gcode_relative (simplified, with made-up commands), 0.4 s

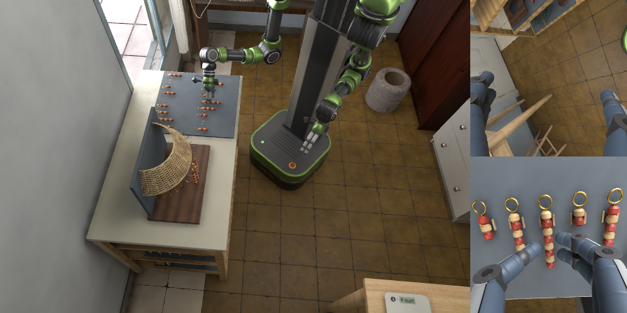R 446 -301 53, 2 1 -100, -76 -65 -2, 18, tips 0 -18 146, 12 17 147, -12 17 147. L 300 252 22, 52 7 -85, -84 -11 -53, 126, tips 0 75 145, 12 -74 147, -12 -74 146. Base. Camera 1151 572 1340, -36 -35 -86, -70 71 0

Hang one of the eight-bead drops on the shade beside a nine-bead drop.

T1 G91 G1 X0.0 Y0.0 Z0.0 A-0.1 B0.5 C0.1 S18.2
